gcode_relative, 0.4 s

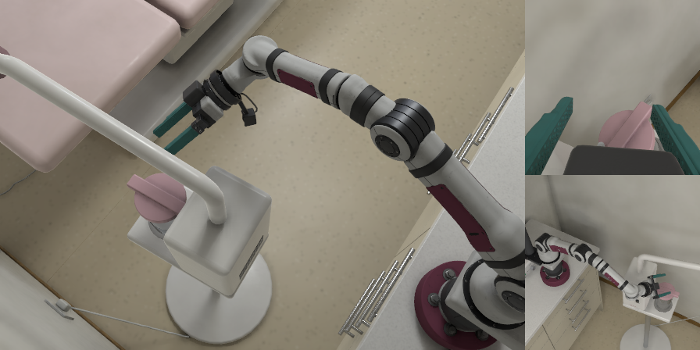R 128 -630 1045, 78 -35 -51, -60 -63 -49, 80. Camera 347 -259 1849, -32 -21 -92, -59 81 2

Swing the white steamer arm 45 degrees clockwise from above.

G91 G1 X-14.6 Y19.5 Z42.9 A10.8 B-11.0 C-6.4 S80.0
